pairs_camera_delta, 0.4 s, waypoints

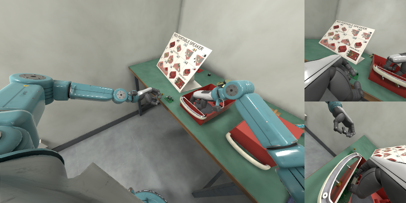R 235 33 562, 0 68 73, -53 -62 58, 8, tips 14 32 123, 15 66 125, 7 45 63. L 46 -4 581, 83 52 17, -33 72 -60, 9, tips 17 -30 106, 17 -65 108, 6 -43 74. Base. Head 29 46. Camera 479, 0 -69 -72

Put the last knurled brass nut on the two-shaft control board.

R: position x=-1 y=+9 z=+7 rotation rx=-0.7 ry=-0.1 rz=-0.7 grip=-8 thumb thumb_x=+7 thumb_y=+43 thumb_z=-24 index index_x=+9 index_y=-43 index_z=-25 middle middle_x=+0 middle_y=+0 middle_z=+0 | L: position x=-7 y=-8 z=+19 rotation rx=+2.9 ry=+1.1 rz=+11.2 grip=+1 thumb thumb_x=+1 thumb_y=+0 thumb_z=+0 index index_x=+1 index_y=+1 index_z=+0 middle middle_x=+0 middle_y=+0 middle_z=+0 | base forward=+0 left=+0 turn_left=+0.0
